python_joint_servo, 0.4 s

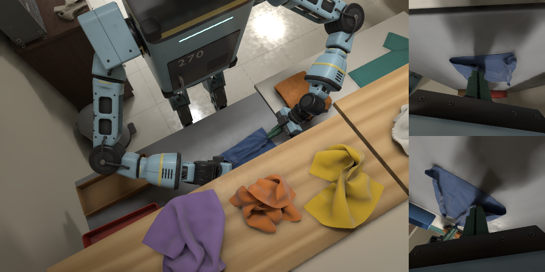R joints 60 37 -78 96 81 -54 86, 391 -70 47, -8 56 -83, -63 -67 -39, 2. L joints 65 53 -91 101 103 -38 101, 364 151 48, -5 -67 -74, 96 -23 14, 2. Torso joints 499. Base. Camera 610 -234 1045, -35 13 -93, 47 88 -6
right.servo_j([1.044, 0.649, -1.370, 1.680, 1.418, -0.945, 1.504])
right.gripper.move(0.002)
left.servo_j([1.136, 0.925, -1.595, 1.771, 1.791, -0.668, 1.767])
left.gripper.move(0.002)
torso.move(0.499)
base.move(0.000, 0.000, 0.000)

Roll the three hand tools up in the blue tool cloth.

right.servo_j([1.027, 0.645, -1.345, 1.656, 1.460, -0.951, 1.612])
right.gripper.move(0.003)
left.servo_j([1.148, 0.911, -1.602, 1.743, 1.827, -0.685, 2.007])
left.gripper.move(0.004)
